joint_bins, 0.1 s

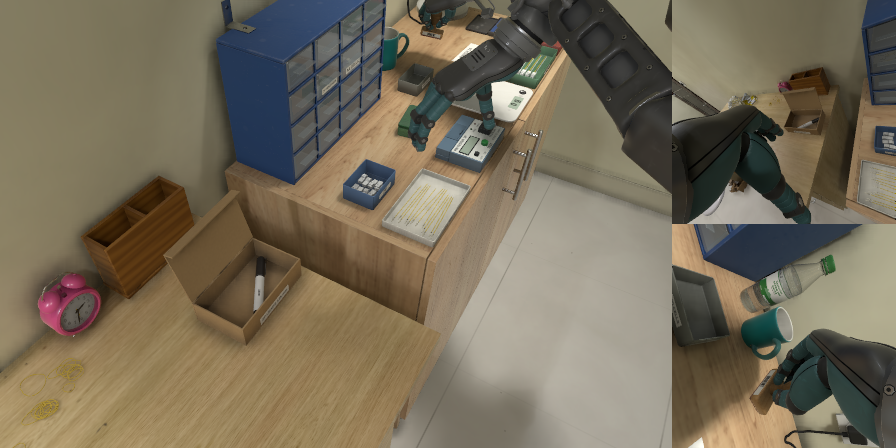R joints -18 112 -69 102 -35 -41 142, 181 -762 111, -12 -51 -85, 95 -31 5, 6, tips 16 36 123, 23 55 124, 6 59 125, -10 43 56. L joints 79 18 -84 114 44 -98 90, 457 -47 315, 0 0 -100, -100 0 0, 96, tips 15 12 123, 21 -106 124, 4 -106 125, -13 -107 122. Torso joints 440. Base. Camera 778 544 786, -16 -68 -72, -97 24 -1

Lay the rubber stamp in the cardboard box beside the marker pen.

131 131 132 141 140 124 121 0 128 128 128 128 128 128 128 128 128 128 128 128 128 128 128 128 128 128 128 255 128 128 128 128 128 128 128 128 128 128 128 128 128 128 128 128
